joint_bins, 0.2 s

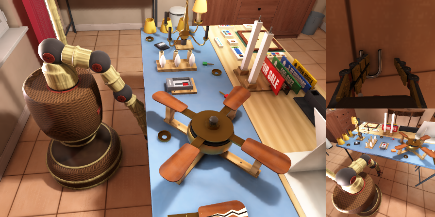R joints -9 104 40 20 2 6 -99, 534 78 23, 15 3 -99, 95 27 15, 66. Torso joints 15. Base. Camera 709 -886 1530, -10 71 -70, 99 15 2

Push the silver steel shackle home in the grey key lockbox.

128 123 132 131 128 126 128 129 128 128 128 128
